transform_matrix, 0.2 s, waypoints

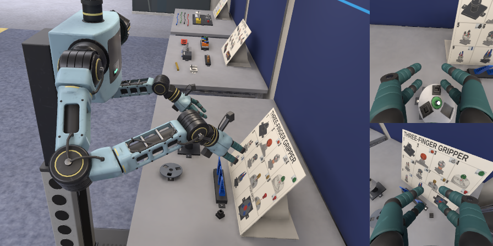R 511 -239 273, 61 47 -64, 61 -79 0, 27, tips 19 -22 131, 19 22 131, -19 21 131, -19 -22 131. L 434 176 163, 79 1 -61, 3 -100 2, 37, tips 19 27 131, 19 -27 131, -19 -27 131, -19 27 131. Base. Camera 341 -1059 837, 2 87 -50, 100 1 6
right matrix: 0.508 0.610 0.608 0.511 0.387 -0.792 0.472 -0.239 0.770 -0.004 -0.639 0.273; gripper: 0.027; thumb: 0.019 -0.022 0.131; index: 0.019 0.022 0.131; middle: -0.019 0.021 0.131; ring: -0.019 -0.022 0.131
left matrix: 0.609 0.027 0.793 0.434 0.033 -0.999 0.009 0.176 0.792 0.021 -0.610 0.163; gripper: 0.037; thumb: 0.019 0.027 0.131; index: 0.019 -0.027 0.131; middle: -0.019 -0.027 0.131; ring: -0.019 0.027 0.131
base: 0.000 0.000 0.000

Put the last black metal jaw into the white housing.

right matrix: 0.508 0.609 0.609 0.509 0.389 -0.793 0.468 -0.239 0.768 -0.001 -0.640 0.200; thumb: 0.019 -0.022 0.130
left matrix: 0.604 0.071 0.793 0.432 0.053 -0.997 0.049 0.228 0.795 0.012 -0.607 0.173; middle: -0.019 -0.027 0.132
